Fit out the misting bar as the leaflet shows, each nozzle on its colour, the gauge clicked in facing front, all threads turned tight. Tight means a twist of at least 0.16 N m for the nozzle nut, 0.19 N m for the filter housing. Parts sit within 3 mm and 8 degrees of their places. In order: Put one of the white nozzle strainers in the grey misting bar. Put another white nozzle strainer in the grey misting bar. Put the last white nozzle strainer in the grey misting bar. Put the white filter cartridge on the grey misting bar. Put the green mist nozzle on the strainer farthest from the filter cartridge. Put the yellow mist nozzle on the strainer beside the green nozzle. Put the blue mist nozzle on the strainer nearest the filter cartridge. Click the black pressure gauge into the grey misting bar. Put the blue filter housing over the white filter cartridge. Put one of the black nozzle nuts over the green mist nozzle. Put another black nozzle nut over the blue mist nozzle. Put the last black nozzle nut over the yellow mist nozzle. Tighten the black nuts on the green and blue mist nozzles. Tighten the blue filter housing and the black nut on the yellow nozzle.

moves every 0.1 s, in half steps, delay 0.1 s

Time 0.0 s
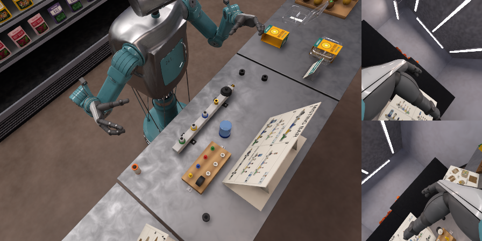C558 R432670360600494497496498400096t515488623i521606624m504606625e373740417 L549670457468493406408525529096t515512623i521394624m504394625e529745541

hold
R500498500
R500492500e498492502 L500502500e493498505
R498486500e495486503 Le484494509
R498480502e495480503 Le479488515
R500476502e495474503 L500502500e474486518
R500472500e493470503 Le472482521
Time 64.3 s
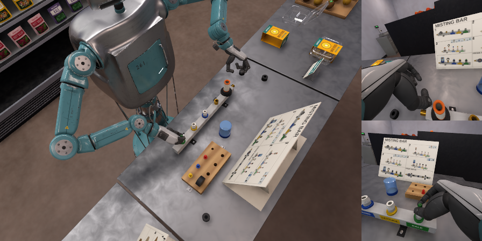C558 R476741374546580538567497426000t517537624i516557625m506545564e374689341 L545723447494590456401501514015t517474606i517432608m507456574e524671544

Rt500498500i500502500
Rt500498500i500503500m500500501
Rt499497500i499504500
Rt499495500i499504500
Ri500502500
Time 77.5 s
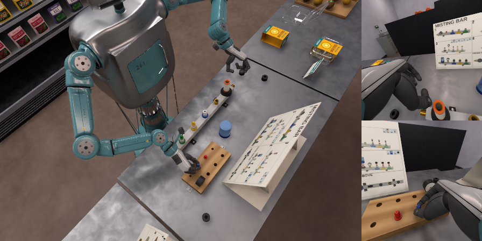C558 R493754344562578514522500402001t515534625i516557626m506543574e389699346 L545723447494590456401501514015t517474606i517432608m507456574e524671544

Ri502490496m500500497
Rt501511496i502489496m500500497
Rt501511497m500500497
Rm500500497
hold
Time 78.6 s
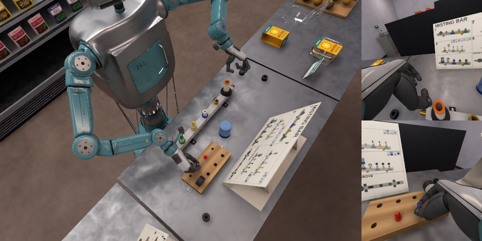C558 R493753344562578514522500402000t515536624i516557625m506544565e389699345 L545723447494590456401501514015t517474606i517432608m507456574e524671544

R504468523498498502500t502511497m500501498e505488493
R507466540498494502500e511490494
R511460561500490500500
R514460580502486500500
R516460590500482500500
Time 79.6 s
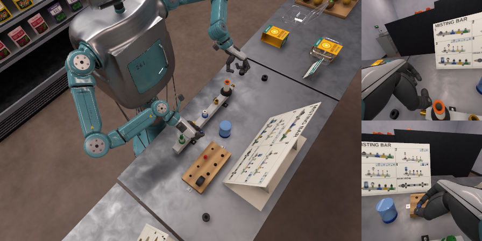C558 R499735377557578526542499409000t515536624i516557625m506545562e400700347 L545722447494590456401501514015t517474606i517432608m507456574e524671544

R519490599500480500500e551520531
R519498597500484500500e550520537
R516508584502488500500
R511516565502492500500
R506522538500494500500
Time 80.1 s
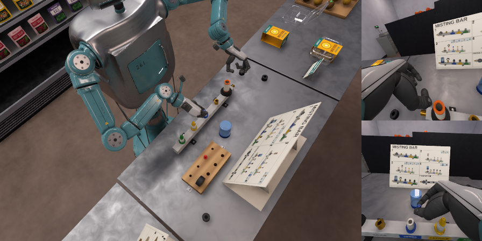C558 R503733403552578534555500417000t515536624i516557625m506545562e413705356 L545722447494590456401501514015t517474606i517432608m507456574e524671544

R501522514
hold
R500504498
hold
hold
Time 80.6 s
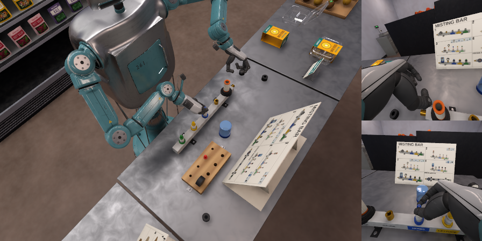C558 R504737408551578536558500418000t515536624i516557625m506545562e414707359 L545722447494590456401501514015t517474606i517432608m507456574e524671544

R500500500t503511497i501489497
R500504502
R498508502502502498500
R498510500
R500510500
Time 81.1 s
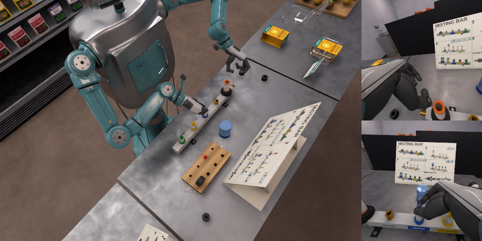C558 R504738408552578536557500418000t517536625i516558626m506545562e414708360 L545723447494590456401501514015t517474606i517432608m507456574e524671544

R500508500
R500508500
R500508500
hold
R500502500
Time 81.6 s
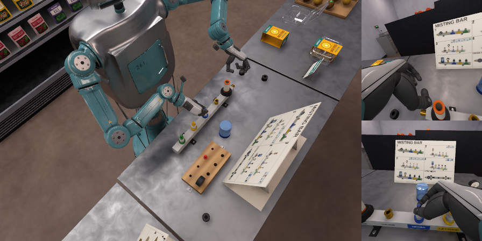C558 R504740408552577536557500418000t517536625i516558626m506545562e413709360 L545723447494590456401501514015t517474606i517432608m507456574e524671544

hold
Rt501510496
hold
Rt500508497i501491497
Rt500503499i500497499
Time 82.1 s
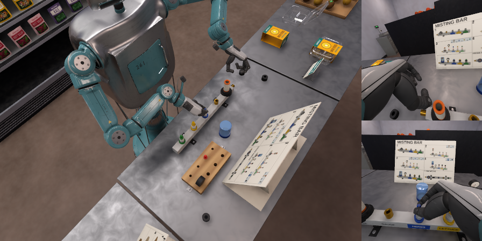C558 R504740408552577536557500418000t517536624i516557626m506545562e413709360 L545722447494590456401501514015t517474606i517432608m507456574e524671544

Rt500500501i500501500
R500500500502500500500t501499500i500502500
Rt501499500i500502500
Rt501498500i500502500
Rt500495500i499506500m500500502
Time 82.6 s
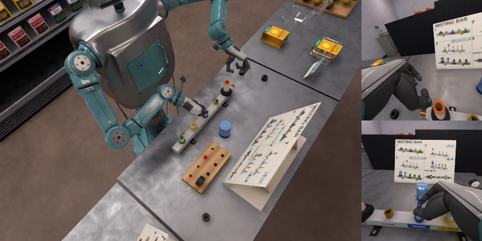C558 R504740408552577537557501418003t517534625i516560626m506545562e413709360 L545723447494590456401501514015t517474606i517432608m507456574e524671544

Rt499494500m500497504
Rm500500505
Rt499498500m500498505
Rm500500507
R496496497i500500499
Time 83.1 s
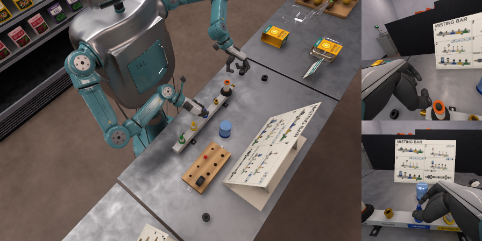C558 R504740408552577537557501418011t516528625i515566626m506543567e413709360 L545722447494590456401501514015t517474606i517432608m507456574e524671544

R491488494m500501504e498492487
R487474492e499486484
R485460491m500501502
R489450492
R494448497
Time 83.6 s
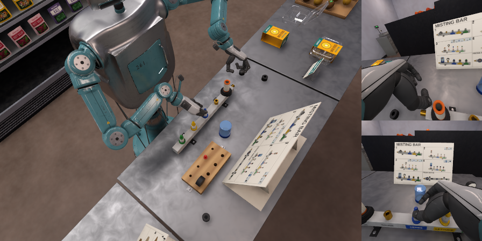C558 R502735407552577537557501418011t516528625i515566625m507543573e412707357 L545722447494590456401501514015t517474606i517432608m507456574e524671544

R500462500
R502482500
hold
hold
hold
Rt499499500i500502501m500500501
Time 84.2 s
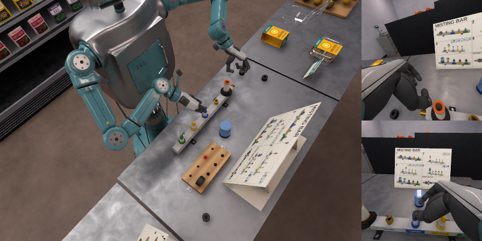C558 R501727406552577537557501418012t516528625i515566625m507544574e414705356 L545723447494590456401501514015t517474606i517432608m507456574e524671544

Rt499489501i500513502m499500512
Rt499475502i502526502m498516537
Rt500466499i502531499m496546547
Rt501470496i506526496m498559535
Rt501482496m500541513
Rt500492498m501523501
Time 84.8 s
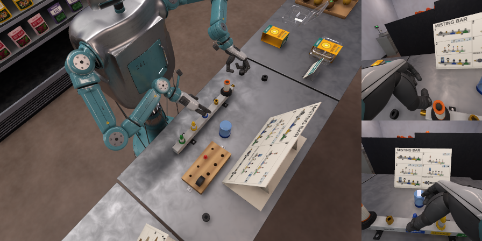C558 R501727406552577537557501418080t515496625i518599626m503583624e414705356 L545723447494590456401501514015t517474606i517432608m507456574e524671544

hold
Ri500501500
Rm500502500
Re491518515
Re480536531
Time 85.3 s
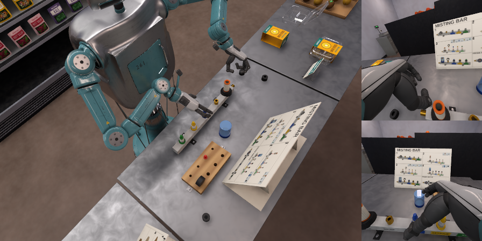C558 R501727406552577537557501418096t515488623i521606624m504606625e414705356 L545723447494590456401501514015t517474606i517432608m507456574e524671544

R500500502e477542539
Re477536539
hold
hold
hold
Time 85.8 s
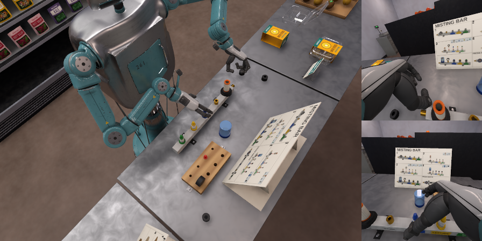C558 R501727407552577537557501418096t515488623i521606624m504606625e409713364 L545722447494590456401501514015t517474606i517432608m507456574e524671544

R495502469500498500500t500502501i500494502m500498500
R493506438498496500500t500507501i500488501m500492500
R489506415498494500500t500511501i500485501m500488500
R487506404500494502500t500513501i500489500m500488500
R486504398500492502500t500510501i500490500m500488500
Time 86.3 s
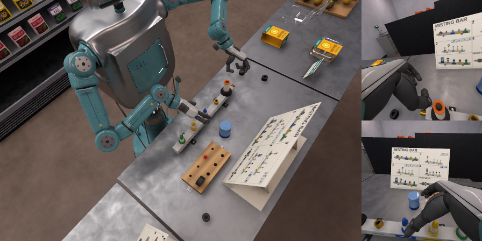C558 R500728395551577537559500419088t515493624i521594626m504599625e402710357 L545722447494590456401501514015t517474606i517432608m507456574e524671544

R486504396498490502500i500489500m500488500
R486504398498490502500t500504498i500489500m500488500e450444448
R486504398498490502500t500507499i500489500m500488500e455442455
R486504398498490502500t500509500i500495500m500488500e460444462
R488504398498490502500t500511500i500494500m500495500
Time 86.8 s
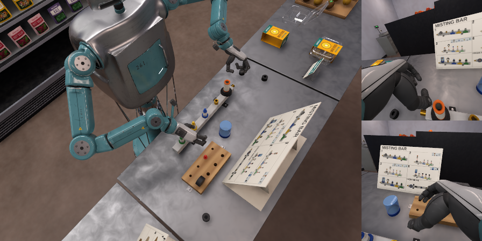C558 R496730368546579541566500425057t515507624i521577626m504580625e388696343 L545723447494590456401501514015t517474606i517432608m507456574e524671544

R488506398500490502500t500511500m500495500
R488506398500490502500t500506500i500499500m500499500
R488508398498490502500i500496499m500496499
R488512398498490502500t500501500i500499500m500499500
R490516399498492502500t500502500i500498500
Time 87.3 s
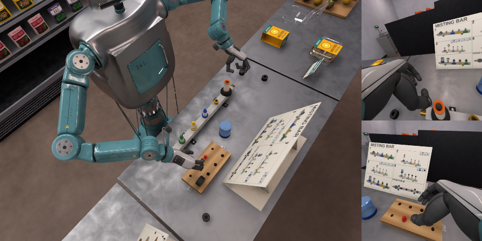C558 R492731341541580544573500432038t515518625i521572625m504572625e382683337 L545722447494590456401501514015t517474606i517432608m507456574e524671544

R493520405498492500500t500506499i500497500m500499500
R499526427t500502500i501500500m500499500
R503528450498496500500t500502500i500502500m500501500
R505528481m500501500
R508522499
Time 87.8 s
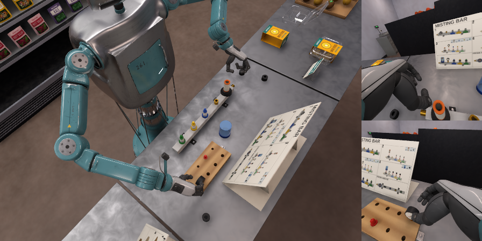C558 R491737319538581545577500436033t515522624i521570625m504571625e387682336 L545723447494590456401501514015t517474606i517432608m507456574e524671544

R505512507
R501504504
hold
hold
R503508505
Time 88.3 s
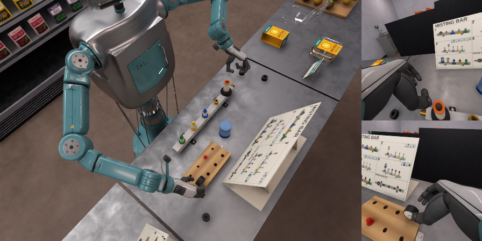C558 R492740319538581545577499436034t515522624i521571625m504571625e389684336 L545722447494590456401501514015t517474606i517432608m507456574e524671544

R506516509502500502500
R510522512
R510524512
R510524514
R510522514
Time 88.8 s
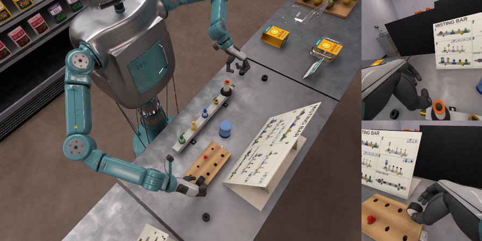C558 R494745322537581546577501436034t515522624i521571625m504571625e391686337 L545723447494590456401501514015t517474606i517432608m507456574e524671544

R508518510
R507514507
hold
hold
R500500500
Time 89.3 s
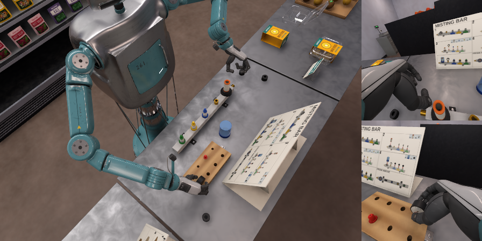C558 R495748324537581545577501436034t515522624i521571625m504571625e393688339 L545722447494590456401501514015t517474606i517432608m507456574e524671544

hold
Rt500503500i500497500m500497500
Rt500505500i500495500m500495500
Rt500505500i500495500m500495500
Rt500505500i500495500m500495500
Rt500505500i500495500m500495500
Rt500504500i500495500m500495500
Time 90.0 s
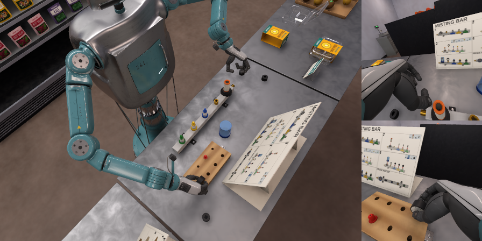C558 R495748324537581545577501436021t515528624i521565626m504565625e393688339 L545723447494590456401501514015t517474606i517432608m507456574e524671544

Rt500504500i500494500m500495500
Rt500501500i500498500m500499500
Rt502520493i500488495m500495497
Rt504538482i499477489m500489494
Rt507549470i498469483m501483491
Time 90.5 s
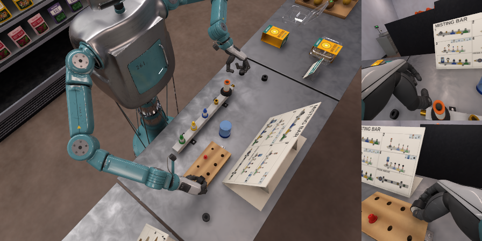C558 R495748324537581545577501436015t515531624i521561625m504562625e393688338 L545723447494590456401501514015t517474606i517432608m507456574e524671544

Rt507547471
R500500500i497468482m501482491
hold
hold
R500492500
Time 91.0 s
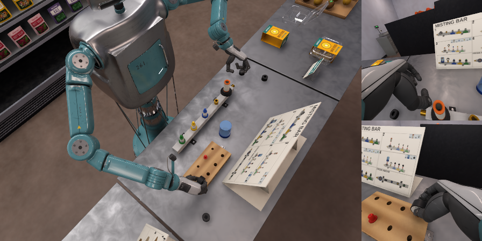C558 R495749324537581545577501436013t515533624i522561625m507562625e393688339 L545723447494590456401501514015t517474606i517432608m507456574e524671544

R500482500e497484493
R500476498
R502472500
R503472509
R503472519
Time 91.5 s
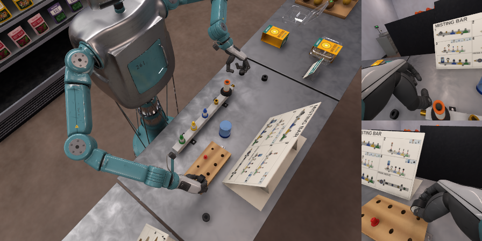C558 R496743324537581545577500436013t515533624i522561625m507562625e392685337 L545722447494590456401501514015t517474606i517432608m507456574e524671544

R509472538
R515470562
R518470580
R520470591
R523474598
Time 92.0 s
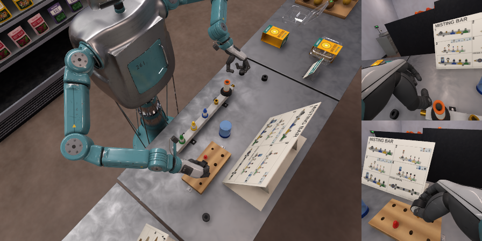C558 R499736339537581545577500436013t515533624i522561625m507562625e391683336 L545723447494590456401501514015t517474606i517432608m507456574e524671544

R525478600t508546471m498481491
R525480600
R523484600e534526516
R523486600e541526520
R525488602e546530525
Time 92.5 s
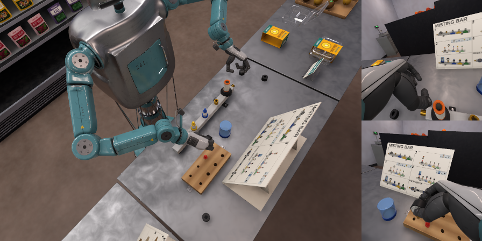C558 R505730366537581545577500436013t516533624i521561625m503561625e396689340 L545723447494590456401501514015t517474606i517432608m507456574e524671544

R525488602e552532530
R525490602e555532534
R525492602e558532541
R523494602e559530545
R523498602e560528549
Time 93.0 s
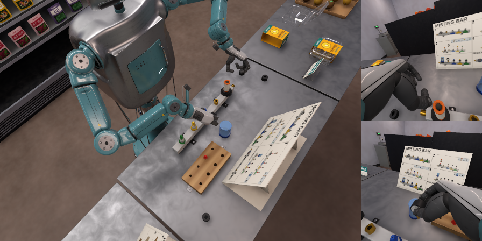C558 R512727393537581545577500436013t516533624i521561625m503561625e410698348 L545722447494590456401501514015t517474606i517432608m507456574e524671544

R525500600e561526556
R525504600e558524561
R523508598e554520564
R519514585e542518558
R515518566e528514548
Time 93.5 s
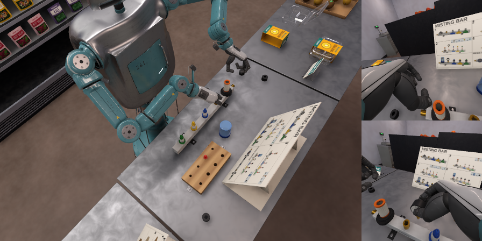C558 R518728419537581545577500436013t516533624i521561625m503561625e426704364 L545722447494590456401501514015t517474606i517432608m507456574e524671544

R507520538
R501518514
R500512502
R500506500
hold
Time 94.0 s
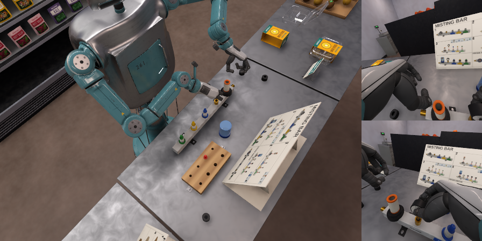C558 R520733427537581545577500436013t516533624i521561625m503561625e430707371 L545723447494590456401501514015t517474606i517432608m507456574e524671544

hold
hold
R500500500498496498500
R500502500498490498500
R498506500
R498510500498496500500
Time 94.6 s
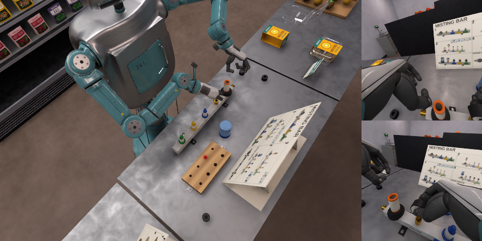C558 R519733427536581546580499440013t516533624i521561625m503561625e429707370 L545723447494590456401501514015t517474606i517432608m507456574e524671544

R500510500
R500510500
R500510500
R500510500t506546471i498467482
R500510502
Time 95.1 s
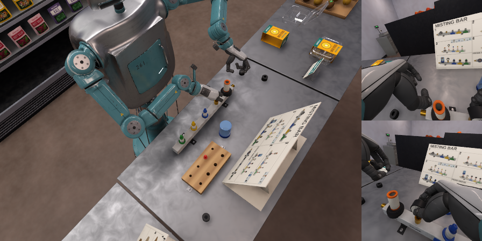C558 R519736427536581546580498440013t516533624i521561625m503561625e428707370 L545723447494590456401501514015t517474606i517432608m507456574e524671544

R500510502
R500508500
hold
R500502500
hold
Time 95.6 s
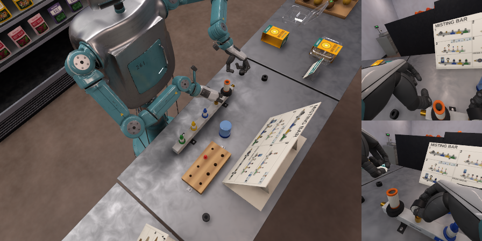C558 R519738427536581546580498440013t516533624i521561625m503561625e428708371 L545723447494590456401501514015t517474606i517432608m507456574e524671544

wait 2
R500504500
R500510500
R498512500
R498516500
R500520500
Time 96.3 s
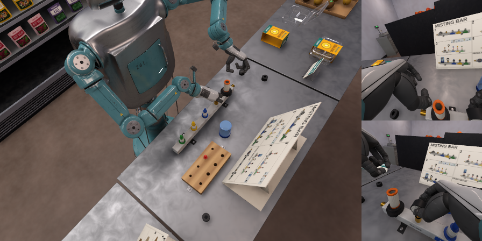C558 R519738427536581546580498440013t516533624i521561625m503561625e427709371 L545722447494590456401501514015t517474606i517432608m507456574e524671544

R498524500t505546472
R498528500
R498532500t506546471m502484492
hold
R498530500
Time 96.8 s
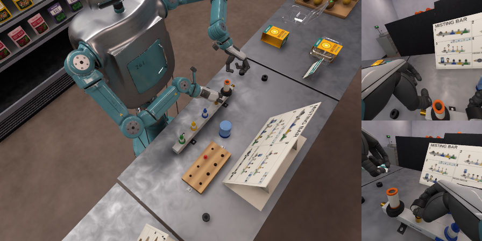C558 R520739427537580546580497441012t517533624i521561625m504561624e427709371 L544722447495590456401501514015t517474606i517432608m507456574e524671544

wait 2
R498524500
R500520500e504498501
R500516500
R500512500
R500508500
